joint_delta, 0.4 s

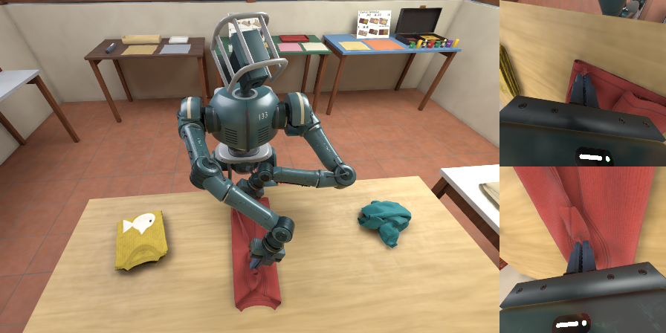R joints 90 -10 -116 50 -91 89 -117, 544 -16 31, 11 -42 -90, 6 91 -42, 3. L joints 62 28 -92 130 -126 63 -79, 257 -51 22, 0 -52 -85, 3 85 -52, 2. Torso joints 346. Base. Camera 878 -71 842, -71 8 -70, 10 99 1

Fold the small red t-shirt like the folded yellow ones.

R498498502497500498500497 L503496500499505507502498 B500500500
